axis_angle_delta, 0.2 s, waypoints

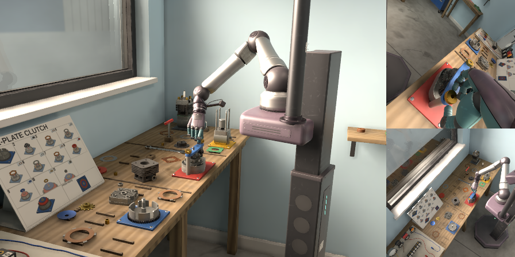R 411 15 101, 0 0 -100, -43 90 0, 20, tips 17 22 107, 17 72 108, 6 44 74, -10 40 66, -21 39 60. Base. Camera -512 1399 618, 55 -79 -26, -82 -57 1

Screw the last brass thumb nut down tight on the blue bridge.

position: 0.0 0.0 0.0; gripper: 1.5; thumb: 0.1 0.3 -0.1; index: 0.1 -0.7 -0.1; middle: 0.0 0.0 -0.1; ring: 0.0 0.0 -0.1; little: 0.0 0.0 -0.1
